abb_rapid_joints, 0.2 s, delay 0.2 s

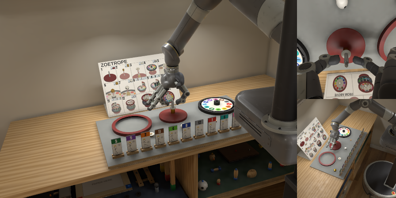R joints -16 54 10 86 -24 43 -70, 649 242 842, 5 2 -100, 0 100 2, 32, tips 0 -29 158, 30 120 161, 0 26 160, -30 119 162. Torso joints 811. Base. Camera -548 529 1414, 91 -13 -40, -17 -98 -7
MoveAbsJ [-15.7,54.4,9.7,85.9,-24.1,43.5,-70.2], vmax, fine, tool0;
g_MoveTo 31.8;
Set_thumb [0.0,-28.7,158.0];
Set_index [30.3,119.9,161.2];
Set_middle [0.0,26.4,160.5];
Set_ring [-30.3,119.3,161.9];
Set_torso [811.4];
Set_base [0.0,0.0,0.0];

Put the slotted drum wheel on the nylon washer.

MoveAbsJ [-15.1,49.4,10.5,86.7,-24.6,48.5,-72.2], vmax, fine, tool0;
g_MoveTo 31.5;
Set_thumb [0.0,-28.0,158.1];
Set_index [30.3,124.7,157.5];
Set_middle [0.0,26.5,160.4];
Set_ring [-30.3,124.9,156.5];
Set_base [0.1,0.0,0.0];
